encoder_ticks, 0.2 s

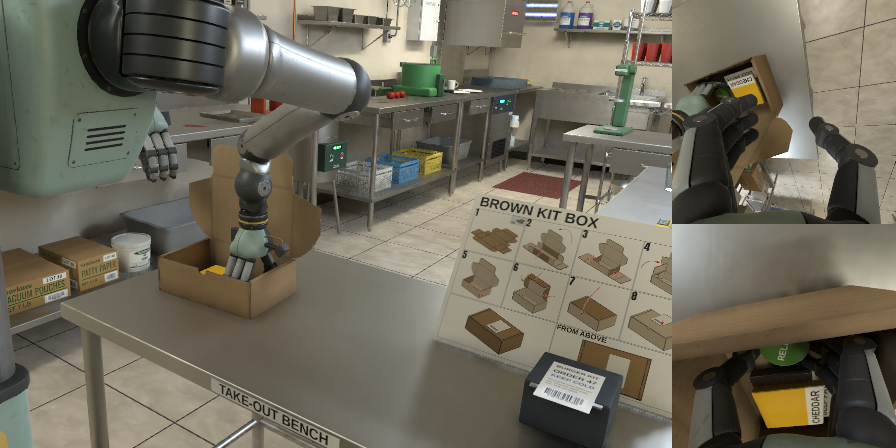R joints 82 8 -115 82 -62 -5 -11, 497 -19 22, 0 0 -100, -100 9 0, 51, tips 0 -35 145, 23 29 147, 0 34 147, -23 26 146. L joints 111 54 -117 107 -68 17 31, 506 260 237, -2 -22 -97, 38 90 -22, 60, tips 0 39 145, 23 -38 147, 0 -38 147, -23 -38 147. Torso joints 816. Base. Camera -449 -743 546, 83 47 -30, 50 -86 5
2976,2140,734,2978,1338,1995,1928,51,0,-35,145,23,29,147,0,34,147,-23,26,146,3311,2666,718,3270,1280,2246,2400,60,0,39,145,23,-38,147,0,-38,147,-23,-38,147,816,0,0,2048

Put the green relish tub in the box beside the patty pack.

3020,2152,745,3027,1316,2012,1961,57,0,-40,145,23,35,147,0,39,147,-23,33,146,3317,2601,715,3214,1281,2290,2241,65,0,43,145,23,-41,147,0,-40,147,-23,-40,147,817,0,0,2048
